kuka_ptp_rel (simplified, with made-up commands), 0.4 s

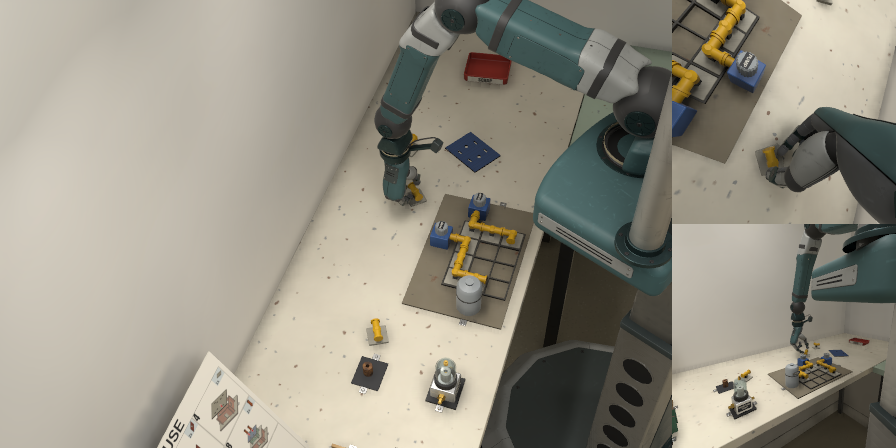R joints -15 67 95 19 -82, 507 89 841, 7 -60 -80, -10 79 -60, 11, tips 15 28 124, 15 65 126, 6 43 74. Torso joints 819. Base. Camera -383 1043 2315, 50 -40 -77, -71 -70 -9

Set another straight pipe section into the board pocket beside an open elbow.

PTP_REL {A1 0.52, A2 1.46, A3 -0.88, A4 -0.57, A5 -0.53}
GRIP(10.6)
